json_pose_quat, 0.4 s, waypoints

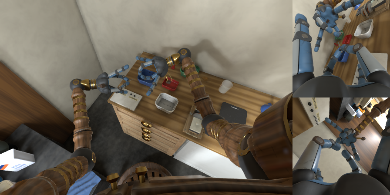R 670 -104 230, -2 93 -37, -1 37 93, 12, tips 0 -16 163, 146 0 157, 0 15 163, -146 0 158. L 669 -17 196, 2 -99 -17, -100 -2 0, 6, tips 0 13 178, 128 0 172, 0 -13 178, -115 0 177. Base. Head -13 58. Camera 104 -16 910, 51 -11 -85, -22 -98 0
{"right": {"position": [0.670, -0.104, 0.230], "rotation": [0.005, 0.009, -0.827, -0.562], "gripper": 0.012, "thumb": [0.000, -0.016, 0.163], "index": [0.146, 0.000, 0.157], "middle": [0.000, 0.015, 0.163], "ring": [-0.146, 0.000, 0.158]}, "left": {"position": [0.669, -0.017, 0.196], "rotation": [0.451, 0.546, -0.534, 0.461], "gripper": 0.006, "thumb": [0.000, 0.013, 0.178], "index": [0.128, 0.000, 0.172], "middle": [0.000, -0.013, 0.178], "ring": [-0.115, 0.000, 0.177]}, "base": [0.000, 0.000, 0.000], "head": [-0.222, 1.020]}

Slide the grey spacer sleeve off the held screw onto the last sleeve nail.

{"right": {"position": [0.671, -0.103, 0.229], "rotation": [0.006, 0.007, -0.827, -0.562], "middle": [0.000, 0.016, 0.163]}, "left": {"position": [0.670, -0.016, 0.196], "gripper": 0.000, "thumb": [0.000, 0.000, 0.171], "index": [0.129, 0.000, 0.171], "middle": [0.000, 0.005, 0.167]}, "head": [-0.221, 1.020]}
